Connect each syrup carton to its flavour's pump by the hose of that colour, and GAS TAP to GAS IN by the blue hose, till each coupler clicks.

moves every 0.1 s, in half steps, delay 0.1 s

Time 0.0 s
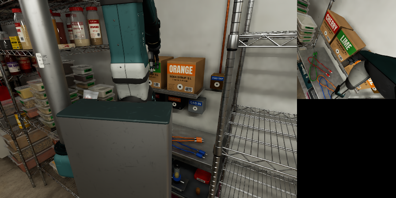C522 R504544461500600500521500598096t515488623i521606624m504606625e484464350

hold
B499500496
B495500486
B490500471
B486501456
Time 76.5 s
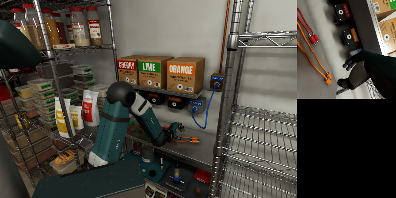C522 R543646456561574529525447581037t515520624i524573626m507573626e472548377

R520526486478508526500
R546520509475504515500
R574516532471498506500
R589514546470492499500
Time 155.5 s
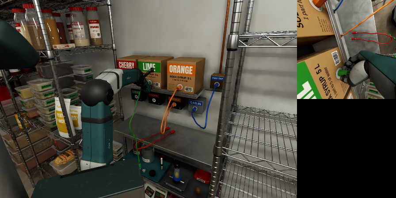C522 R496577506510500599523597498013t513533623i523561625m505561625e456544371

R508498518500500500500
hold
hold
hold
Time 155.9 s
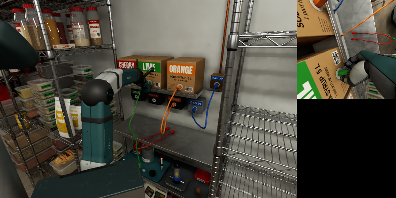C522 R496577506510501599523597497013t513533623i523561625m505561625e456544371

hold
hold
R501500505t503516495i499492498m501492497
R497500494t500501500i500499500m500499500
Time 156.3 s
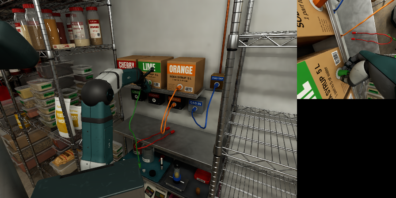C522 R496577506510501599523597497013t513533623i523561625m505561625e456544371

R497500494t500498500i500502500m500502500
Rt500497500i500504500m499504500
Rt500493499i500508499m500507499
R500500493t501492500i500509500m501508499
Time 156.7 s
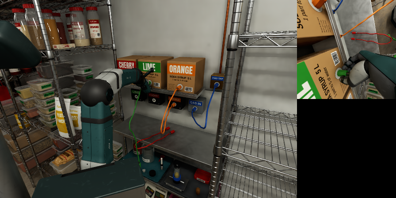C522 R495577505510500599523597498022t513529624i524565625m505566625e456544369

R514496469499502497500t502495500i500505500m501505500
R525492438496504495500i500501501m501501501
R521496417492498486500
R511508411487490478500
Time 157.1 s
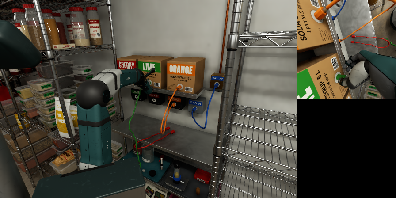C522 R498576497512501599525597496032t515524624i524570625m506571625e455543364

R503518413484484472500
R500522418482482471500t500494501i500506500m500506500
R499528434481480473500t500492501i500508500m500508500
R500534453481480473500
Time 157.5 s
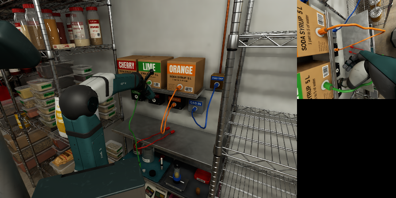C522 R498581478500512599547588489040t515519625i524574626m506574626e449543347

R501540470480478474500
R501544479480478474500
R500544484482478475500
R500544484483476474500
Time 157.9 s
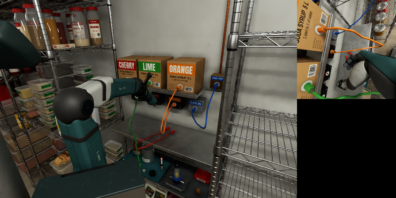C522 R497589474490525596562577487047t515516625i524578626m506578626e448543345

R499544483482476475500
R499544483484476476500
R499544483484476476500
R498546480484476476500
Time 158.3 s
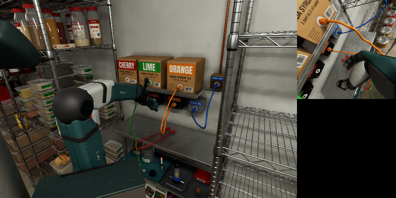C522 R496598470479539590577563491047t515516625i524578626m506578626e448543345

R498544480484474476500
R498544480484474476500
R497544482484474476500
R497544482484474476500
